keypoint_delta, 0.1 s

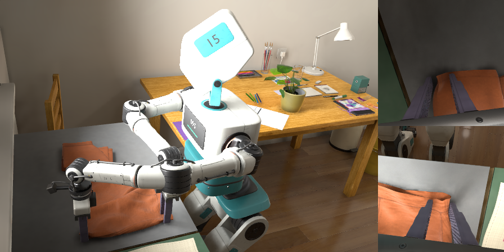R -11 944 1015, -1 100 0, 33 0 -95, 36. L -277 939 902, 0 100 0, -28 0 96, 37. Base. Camera 1739, 4 49 87, 100 -8 0

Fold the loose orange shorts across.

R501500498504501488497500507 L500500500502499491497499508 B500500500
